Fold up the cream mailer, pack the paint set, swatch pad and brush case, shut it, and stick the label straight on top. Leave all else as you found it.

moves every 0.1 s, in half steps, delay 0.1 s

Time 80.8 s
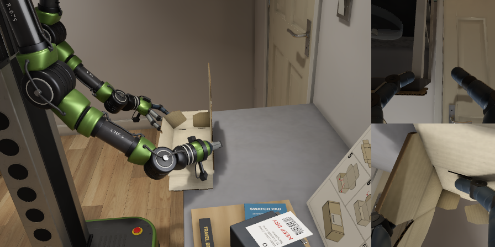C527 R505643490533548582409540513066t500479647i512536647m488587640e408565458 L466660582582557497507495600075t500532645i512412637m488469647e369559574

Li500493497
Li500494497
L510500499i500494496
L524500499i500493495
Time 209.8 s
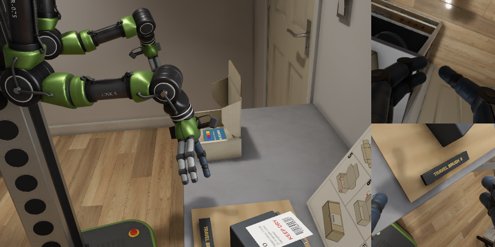C527 R495621428514581443466450421120t500431645i512568647m488568646e396562458 L462614587516598486478517596014t500516646i512485647m488484647e373563557

R504498466520544491500
R503498464520544491500
R503498464522544490500
R501498465522544490500
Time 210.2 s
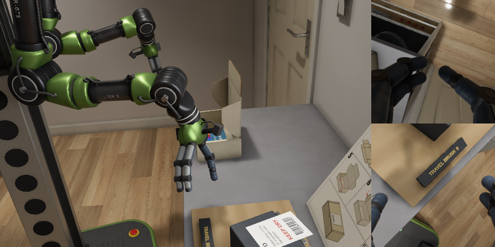C527 R496621423505586450444461427120t500431645i512568647m488568646e400563460 L462614587516598486478517596014t500516646i512485647m488484647e373563557

R501498465522544490500
R501498465522544490500
R501498465521544489500
R501498465522544490500
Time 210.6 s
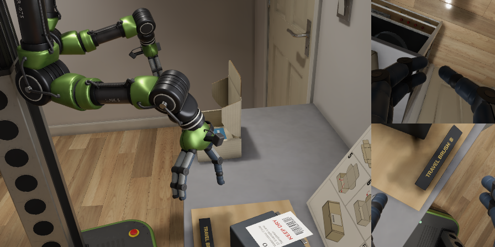C527 R496621417499592461426473439120t500431645i512568647m488568646e404564461 L462614587516598486478517596014t500516646i512485647m488484647e373563557

R501498465522542490500
R503498464522542490500
R501500463520544491500
R501498463522544490500
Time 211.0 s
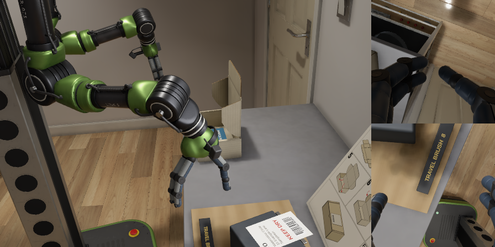C527 R497621412496596473412484456120t500431645i512568647m488568646e408564461 L462614587516598486478517596014t500516646i512485647m488484647e373563557

R501498463522544490500
R501498465522544490500
R501498465522544490500
R501498463522544490500
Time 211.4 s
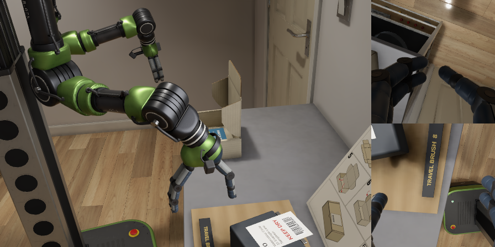C527 R497621406496599487403493478120t500431645i512568647m488568646e411565460 L462614587516598486478517596014t500516646i512485647m488484647e373563557

R497500470519536492500
R498500480511522494500
hold
hold
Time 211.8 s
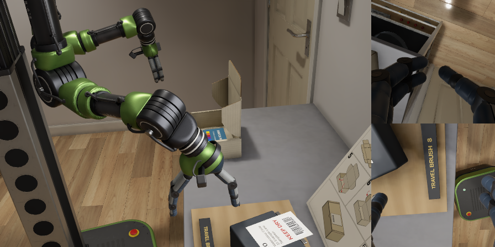C527 R497622402499600497400499496120t500431645i512568647m488568646e414565459 L462614587516598486478517596014t500516646i512485647m488484647e373563557

R498498501
hold
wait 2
R498526501
R498552501
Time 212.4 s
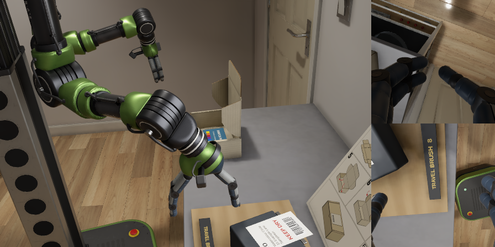C527 R497622402499600497400499496120t500431645i512568647m488568646e414565459 L462614587516598486478517596014t500516646i512485647m488484647e373563557

R498574501
R498576501
R498556501
hold
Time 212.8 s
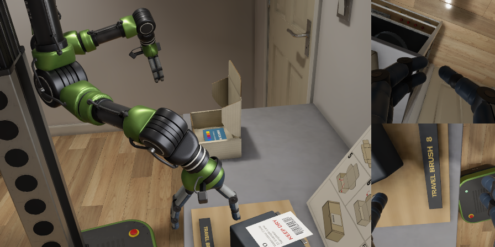C527 R497633402499600497400499496120t500431645i512568647m488568646e415565458 L462614587516598486478517596014t500516646i512485647m488484647e373563557

hold
hold
hold
R499514498t500506500i500496500m500495500
R500528496500502500500t500513500i500488500m500487500
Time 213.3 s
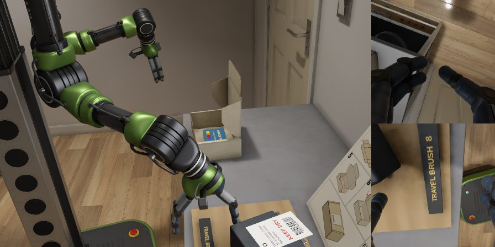C527 R497635402499600497400499496120t500431645i512568647m488568646e415565458 L462614587516598486478517596014t500516646i512485647m488484647e373563557

R500544496t500513500i500488500m500487500
R498550496t500513500i500489500m500488500
R499548498t500513500i500488500m500487500
R497542499t500513500i500488500m500487500
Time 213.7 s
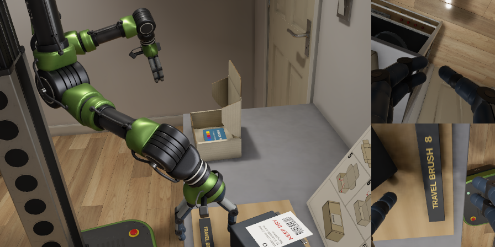C527 R498641402499600497400499497092t500446645i512556647m488554646e417565457 L462614587516598486478517596014t500516646i512485647m488484647e373563557

R498528501t500513500i500488500m500488500
Rt500512500i500488500m500488500
Rt500505500i500489500m500495500
Rt500505500i500495500m500495500
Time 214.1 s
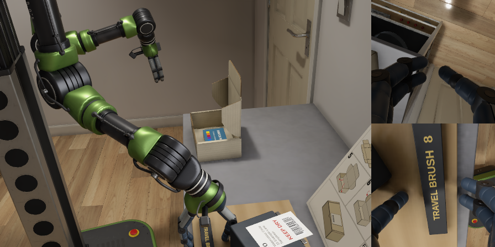C527 R498646401499600497400499497063t500460645i512541647m488539646e418565456 L462614587516598486478517596014t500516646i512485647m488484647e373563557

R496502500t500501500i500499500m500499500
Rt500505500i500498500m500497500
Rt500510499i500494499m500494499
Rt500515497i500490498m500490498
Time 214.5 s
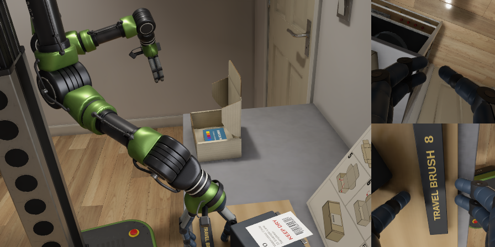C527 R498646401500600497400499497055t500463645i512535647m488535646e418565456 L462614587516598486478517596014t500516646i512485647m488484647e373563557

Rt500514497i500491498m500490498
Rt500508498
Rt500503500m500492499
Ri500499500
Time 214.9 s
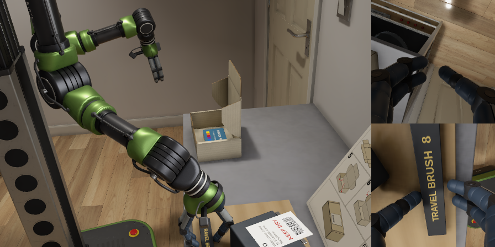C527 R497647401499600497400499497035t500477642i512526645m488532646e418565456 L461614587516598486478517596014t500516646i512485647m488484647e373563557

hold
hold
hold
R500500500
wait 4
R501496502
R501494502499500498500
R501492502
hold
R501496502
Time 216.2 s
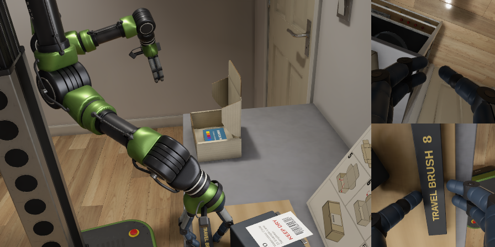C527 R497646401499600496400499497034t500478643i512525645m488531646e417565456 L462614587516598486478517596014t500516646i512485647m488484647e373563557

Rt500507499i500493500m500489499
Rt500496503i500503502m500502502
Rt500503503i500496502m500496502
Rt500499501i500500501m500500501
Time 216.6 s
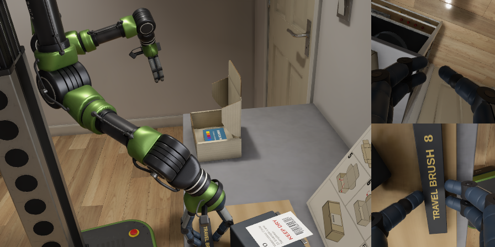C527 R498646402499600496400499497027t500479644i512523645m488523645e417565456 L462614587516598486478517596014t500516646i512485647m488484647e373563557

Rt500507498i500493499m500493499
R497500499t500512495i500490497m500490497
Ri500490497m500490497
R497500499m500490497
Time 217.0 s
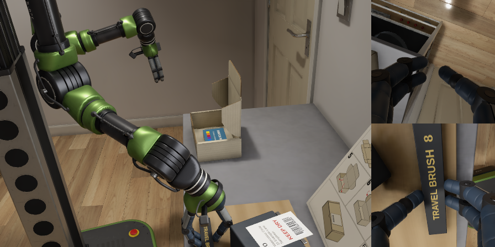C527 R498646402499600496400499497024t500481644i512521646m488521646e417565456 L462614587516598486478517596014t500516646i512485647m488484647e373563557

Rt500510497
hold
hold
R498476501
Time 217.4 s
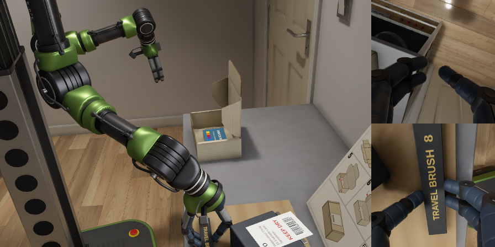C527 R497646401499600496400499497023t500481644i512521646m488521646e417565456 L462614587516598486478517596014t500516646i512485647m488484647e373563557

R498452501
R498428501
R498416501498498501500
R498424501492486502500
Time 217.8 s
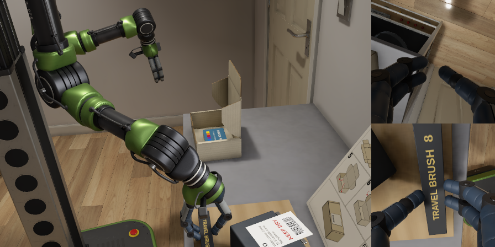C527 R497639401499600496400499497023t500481644i512521646m488521646e416565457 L462614587516598486478517596014t500516646i512485647m488484647e373563557

R498438501484474504500
R497454504478464505500
R499460503475460504500
R498462505473458505500
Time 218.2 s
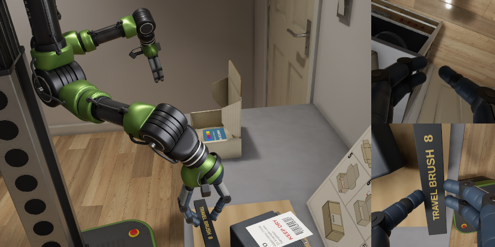C527 R497629402498599487401496483023t500481644i512521646m488521646e414565459 L462614587516598486478517596014t500516646i512485647m488484647e373563557

R498466508473458505500
R496470514473458505500
R496476518473458505500
R496480523473458505500
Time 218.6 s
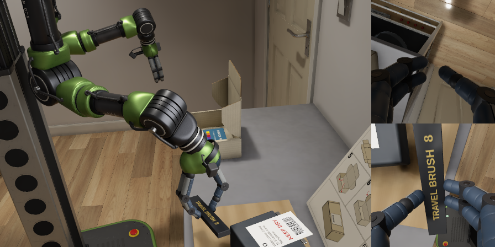C527 R497624403500596472408489462023t500481644i512521646m488521646e411565461 L462614587516598486478517596014t500516646i512485647m488484647e373563557

R496486527473458505500
R495490532473458505500
R494496535473458505500
R493498538473458505500
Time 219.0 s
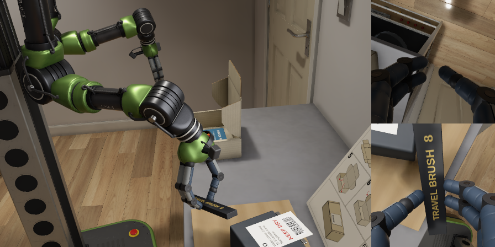C527 R497621407505591459420479444023t500481644i512521646m488521646e406564463 L462614587516598486478517596014t500516646i512485647m488484647e373563557

R494500540473458505500
R494500540474460507500
R493500542473460510500
R495500541474462514500
